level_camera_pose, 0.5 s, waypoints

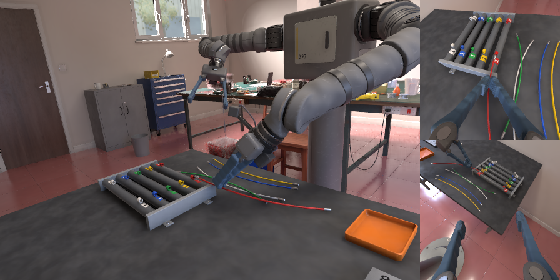R -22 148 1011, -25 73 -64, -96 -25 10, 124. L -1 287 603, -64 71 28, 58 22 78, 0. Camera 339, -3 28 96, 100 9 0
R495537503475573436404475510124 L500572401436571528558522578000

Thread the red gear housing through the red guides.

L499572402436571528559522578000
